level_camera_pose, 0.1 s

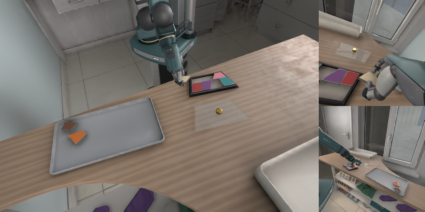R 48 469 491, 31 95 -3, -12 0 -99, 17, tips 17 24 107, 17 68 108, 6 44 67. Base. Camera 530, -7 78 62, 100 9 0
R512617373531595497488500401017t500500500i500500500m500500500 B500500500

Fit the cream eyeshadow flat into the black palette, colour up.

R526619379533595500501500400002t500502499i501496499
